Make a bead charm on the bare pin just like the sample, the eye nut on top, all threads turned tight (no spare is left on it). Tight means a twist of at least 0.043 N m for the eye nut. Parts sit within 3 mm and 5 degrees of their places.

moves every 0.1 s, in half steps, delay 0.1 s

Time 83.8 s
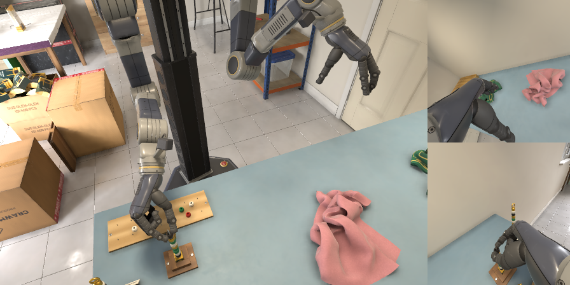C544 R463636319551572453432500426003t515533624i516559626m507543569r490541561l478540555e431619436 L576594395501600491422507562096t515512623i521394624m504394625r487393622l472396602e516603447

R500498502t500498500i499502500
Rt500497500i499503500
Rt500496500i499505500
Rt500496500i499506500m500500502r500500502l500500502
hold
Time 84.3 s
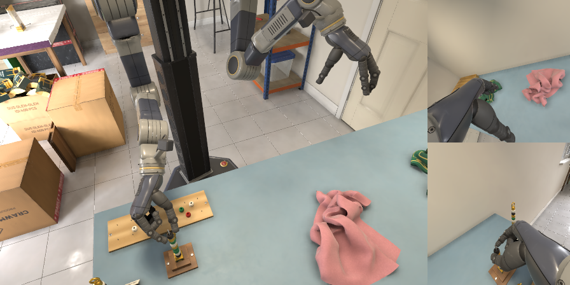C544 R463636319551572453432500426010t515529624i515564626m507543569r490541561l478540555e431619436 L576594395501600491422507562096t515512623i521394624m504394625r487393622l472396602e516603447

Ri500502500r500500503l500500502
R494498508m499500502l500500502
R479500521m499500502r500500502
R464506534m500500502r500500502
R451522543500504500500m500500502l501500501
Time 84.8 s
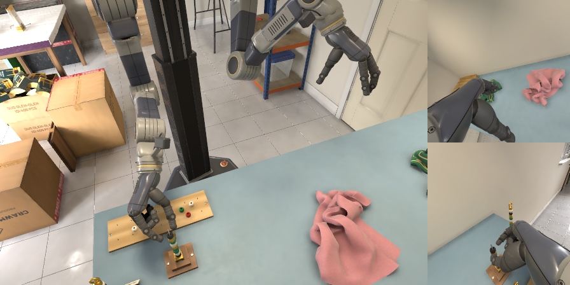C544 R460637322551572453432500427012t515528624i515566626m506543572r490541564l478540558e430619438 L576594395501600491422507562096t515512623i521394624m504394625r487393622l472396602e516603447

R443538547500508500500
R439548547500512500500l500499501
R439554547500512500500l500499501
R439556547500512500500
R439554545500512500500e479488549
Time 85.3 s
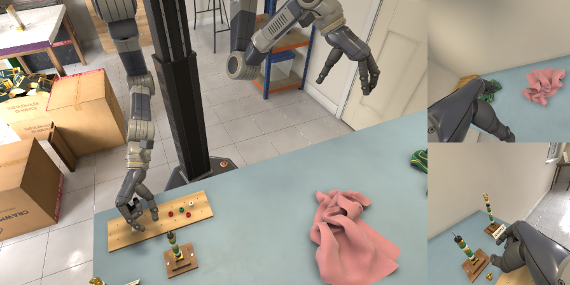C544 R442650335546573449425500434012t515528624i515567626m506543574r490541566l478539559e422617457 L576594395501600491422507562096t515512623i521394624m504394625r487393622l472396602e516603447

R441552545500512500500
R448548541500510500500
R458540534500512500500
R471526524500510500500
R485512513
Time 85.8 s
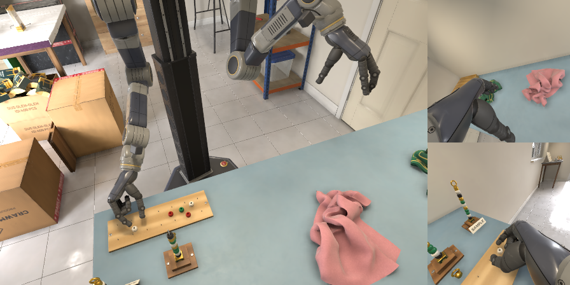C544 R429662344540572444419500442012t515528624i515567626m506543574r490541566l478539559e421614466 L576594395501600491422507562096t515512623i521394624m504394625r487393622l472396602e516603447

hold
hold
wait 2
R497508490t500501500i500498500
R493520480
R493526486
